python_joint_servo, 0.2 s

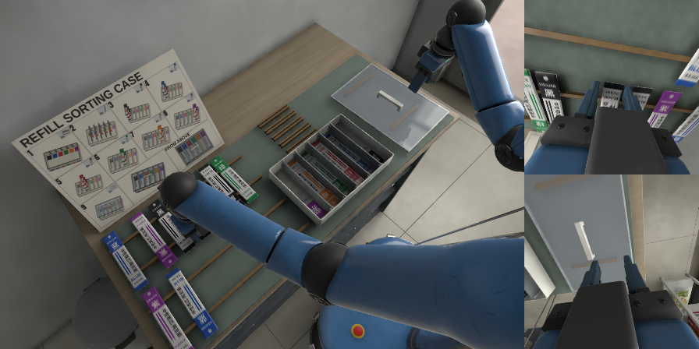R joints 34 -2 117 3 -110 -24, 376 -402 108, 10 -2 -99, -15 -99 0, 44. L joints 10 24 70 0 -94 161, 571 299 34, -1 0 -100, 17 99 0, 44. Torso joints 709. Base. Camera 246 395 830, 35 -34 -87, -76 -65 -5
right.servo_j([0.589, -0.031, 2.041, 0.046, -1.918, -0.417])
right.gripper.move(0.044)
left.servo_j([0.169, 0.413, 1.217, 0.001, -1.635, 2.804])
left.gripper.move(0.044)
torso.move(0.709)
base.move(0.000, 0.000, 0.000)

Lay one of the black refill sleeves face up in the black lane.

left.servo_j([0.168, 0.414, 1.213, 0.001, -1.632, 2.804])
left.gripper.move(0.004)
